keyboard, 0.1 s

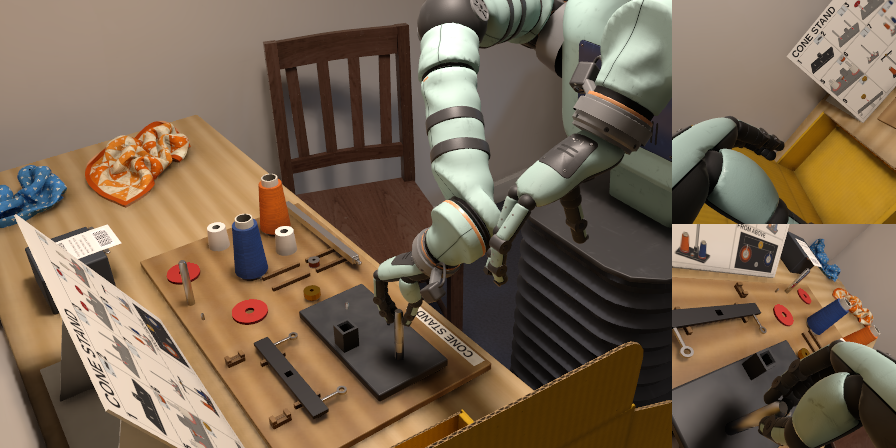R 44 641 754, 1 100 0, -77 1 64, 8, tips 12 27 104, 21 47 105, 5 47 105. L 161 388 538, 0 100 0, 89 0 46, 81, tips 13 10 103, 18 -89 104, 3 -90 105. Base. Camera 747, -3 54 84, 100 6 0

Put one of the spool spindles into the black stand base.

R> a1 s1 q9 z3 thumb 0 -2 0
